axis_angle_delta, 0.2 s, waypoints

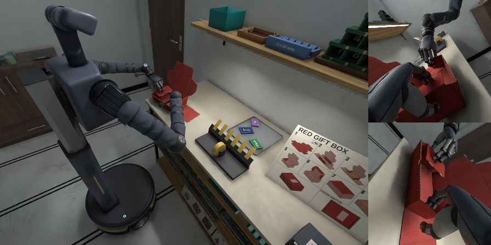R 536 -85 52, 36 -2 -93, 40 91 14, 34, tips 15 22 124, 23 71 126, 6 71 125, -10 40 66, -22 39 60. L 551 128 70, -1 -48 -88, 2 88 -48, 47, tips 14 -16 124, 24 -77 125, 6 -79 125, -10 -42 58, -22 -41 53. Base. Camera -146 -823 807, 53 52 -67, 71 -70 2

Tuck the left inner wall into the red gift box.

right position: 0.0 0.0 0.1; rotation: 0.67 0.74 -0.05 0.1; gripper: 3.4; thumb: 0.0 0.0 0.0; index: 0.0 0.0 0.0; middle: 0.0 0.1 0.0; little: 0.0 0.0 -0.1
left position: 0.1 0.1 -0.5; rotation: 0.90 0.29 0.33 0.7; gripper: 3.3; thumb: 0.1 -0.6 -0.1; index: 0.0 0.2 0.0; middle: -0.1 0.6 -0.1; ring: 0.0 0.0 0.1; little: 0.1 0.0 0.1
base: 0.0 0.0 0.0
